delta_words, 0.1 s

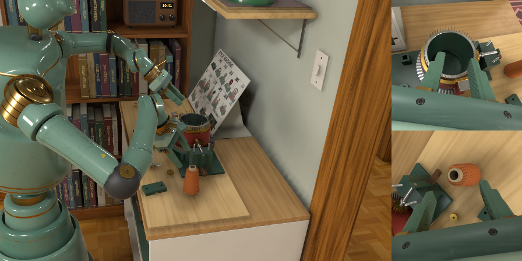R -3 724 1156, 49 86 12, -33 31 -89, 64. L -22 641 1412, 75 64 -13, -18 0 -98, 35. Base. Camera 882, 3 48 88, 100 -6 0

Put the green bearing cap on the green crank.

R left 41 down 18 near 6 tipnear 5 ccw 12 tipright 8 L right 0 tipaway 0 B500500500
